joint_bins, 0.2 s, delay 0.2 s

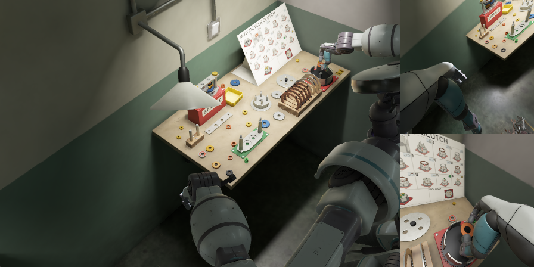R joints 99 87 -96 99 48 -50 87, 643 -682 99, 14 12 -98, 63 -77 0, 20, tips 24 30 134, 26 84 136, 8 56 79. L joints 69 105 -53 134 84 -58 26, 438 449 237, -24 5 -97, -95 17 25, 119, tips 22 14 152, 30 -130 154, 6 -130 154. Torso joints 477. Base. Camera -112 938 1428, 50 -47 -73, -73 -68 -6

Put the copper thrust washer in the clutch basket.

128 131 128 131 127 128 129 10 128 128 128 128 128 128 128 128 128 129 132 127 131 129 131 128 255 128 128 128 128 128 128 128 128 128 128 129 128 128
